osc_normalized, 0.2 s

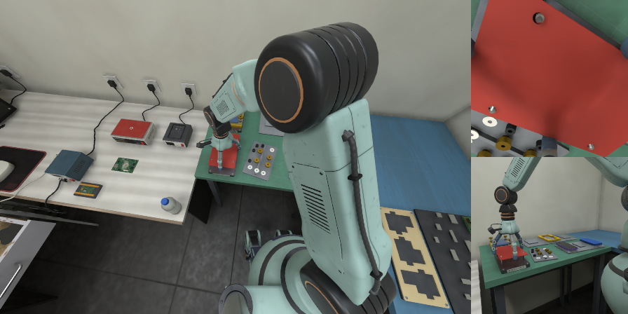R 408 263 880, 1 0 -100, 99 -14 1, 135, tips 0 -76 147, 64 36 147, -67 38 148. Base. Camera 39 210 1503, 49 0 -87, -1 -100 0

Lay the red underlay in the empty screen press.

[0.000, 0.000, -0.024, 0.000, 0.000, 0.000, -0.70, 0.000, 0.000, 0.000, 0.000, 0.000, 0.000, 0.000, 0.000, 0.000, 0.000, 0.000, 0.000]
